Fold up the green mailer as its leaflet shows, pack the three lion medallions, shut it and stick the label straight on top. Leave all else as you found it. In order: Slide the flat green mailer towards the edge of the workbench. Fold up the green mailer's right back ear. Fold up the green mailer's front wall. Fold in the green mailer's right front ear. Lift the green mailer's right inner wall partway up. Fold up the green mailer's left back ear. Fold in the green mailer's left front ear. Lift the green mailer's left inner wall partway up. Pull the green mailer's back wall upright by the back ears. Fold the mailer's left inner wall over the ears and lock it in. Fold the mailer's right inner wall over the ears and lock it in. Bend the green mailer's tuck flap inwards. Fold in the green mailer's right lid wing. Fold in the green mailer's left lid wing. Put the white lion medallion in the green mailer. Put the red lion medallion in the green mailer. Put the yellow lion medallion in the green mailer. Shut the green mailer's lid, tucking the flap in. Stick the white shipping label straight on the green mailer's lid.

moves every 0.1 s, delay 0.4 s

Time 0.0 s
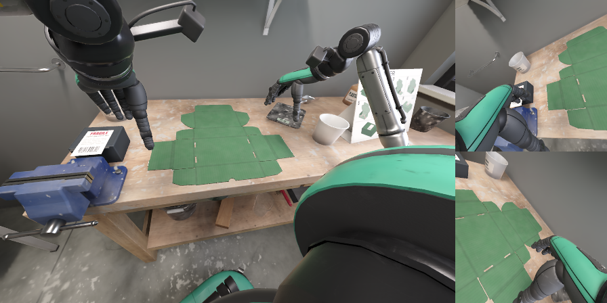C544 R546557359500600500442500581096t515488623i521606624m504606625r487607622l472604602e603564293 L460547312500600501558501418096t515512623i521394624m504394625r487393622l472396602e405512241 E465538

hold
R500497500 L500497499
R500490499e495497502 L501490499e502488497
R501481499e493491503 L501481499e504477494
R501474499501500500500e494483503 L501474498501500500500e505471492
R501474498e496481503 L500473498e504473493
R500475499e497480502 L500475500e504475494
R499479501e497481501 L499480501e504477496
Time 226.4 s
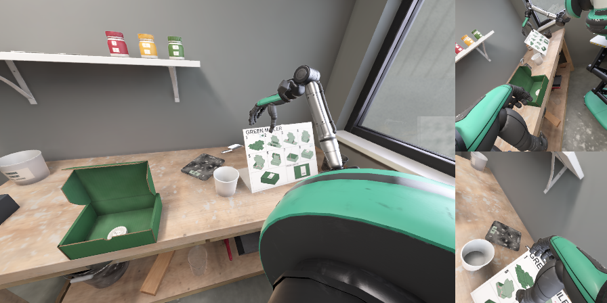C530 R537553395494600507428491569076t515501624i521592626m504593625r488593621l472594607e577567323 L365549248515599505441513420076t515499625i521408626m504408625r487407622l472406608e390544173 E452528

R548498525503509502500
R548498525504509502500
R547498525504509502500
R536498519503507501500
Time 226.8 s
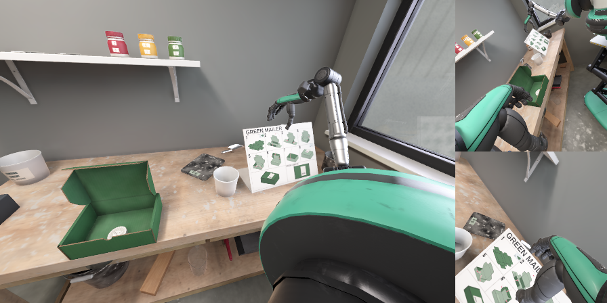C530 R557552406492599512438486577076t515501624i521592626m504593625r488593621l472594607e578566323 L365549248515599505441513420076t515499625i521408626m504408625r487407622l472406608e390544173 E452528

R518499509
hold
R499499500501501499500
R499499500
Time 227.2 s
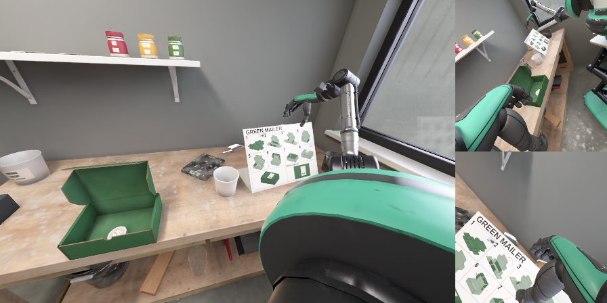C530 R577551417489598517448480583076t515501624i521592626m504593625r488593621l472594607e579558324 L365549248515599505441513420076t515499625i521408626m504408625r487407622l472406608e390544173 E452528

hold
hold
hold
B499498501
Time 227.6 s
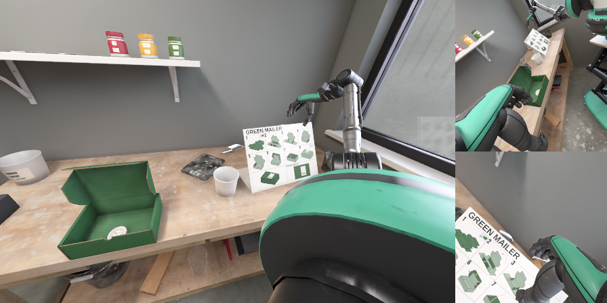C530 R580551418490598519450479584076t515501624i521592626m504593625r488593621l472594607e580556325 L365549248515599505441513420076t515499625i521408626m504408625r487407622l472406608e390544173 E452528

B498494501
B496489502
B495485503
B493480505
B491476505
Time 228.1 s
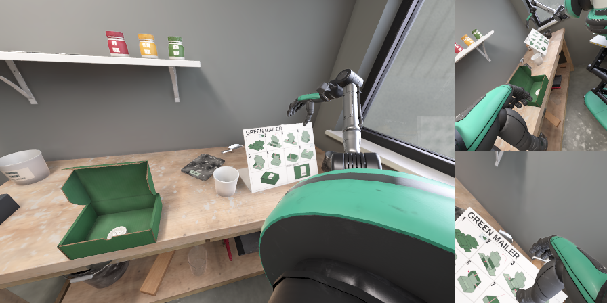C530 R580551418490598519450479584076t515501624i521592626m504593625r488593621l472594607e580556325 L365549248515599505441513420076t515499625i521408626m504408625r487407622l472406608e390543173 E452528

B490473506
B489470507
B488466508
B487463508
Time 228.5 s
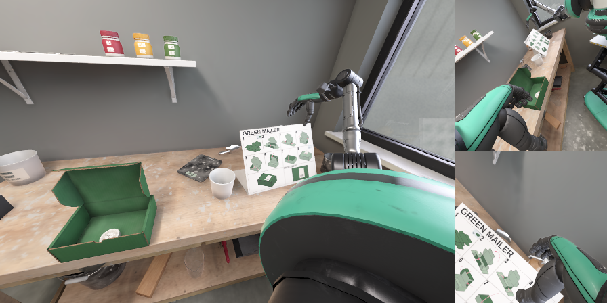C530 R580551418490598519450479584076t515501624i521592626m504593625r488593621l472594607e579556324 L365549248515599505441513420076t515499625i521408626m504408625r487407622l472406608e389543173 E452528

B486460509
B486458509
B485456510
B484455510
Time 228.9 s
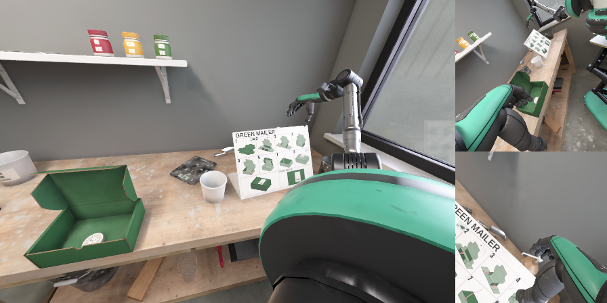C530 R580551418490598519450479584076t515501624i521592626m504593625r488593621l472594607e579556324 L365549248515599505441513420076t515499625i521408626m504408625r487407622l472406608e388544173 E452528

B484454510
B484453510
B483453511
B483453511
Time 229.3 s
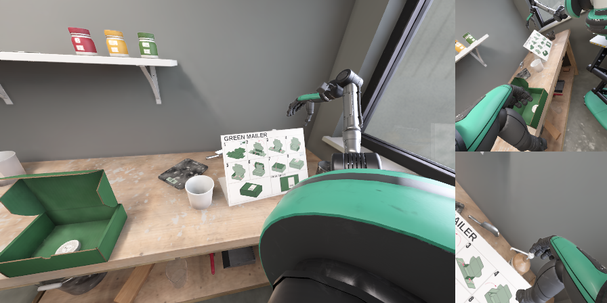C530 R580551418490598519450479584076t515501624i521592626m504593625r488593621l472594607e578556323 L365549248515599505441513420076t515499625i521408626m504408625r487407622l472406608e387543172 E452528

B484454510
B485455509
B485457509
B486459509
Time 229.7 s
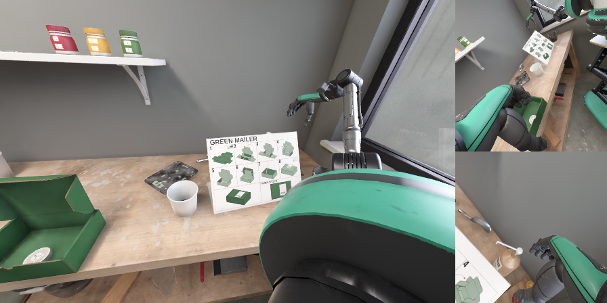C530 R580551418490598519450479584076t515501624i521592626m504593625r488593621l472594607e578556323 L365549248515599505441513420076t515499625i521408626m504408625r487407622l472406608e387543172 E452528

B486462509
B487465508
B488467508
B490470507
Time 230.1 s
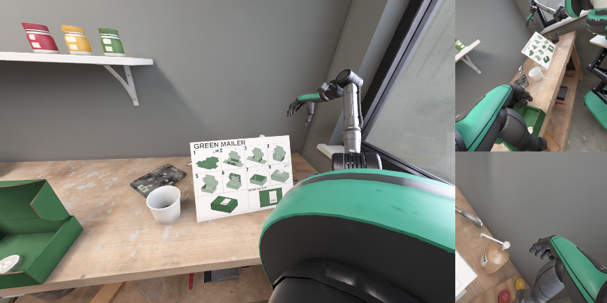C530 R580551418490598519450479584076t515501624i521592626m504593625r488593621l472594607e580556324 L365549248515599505441513420076t515499625i521408626m504408625r487407622l472406608e390543173 E452528

B491474506
B492479504
B494483504
B496487503
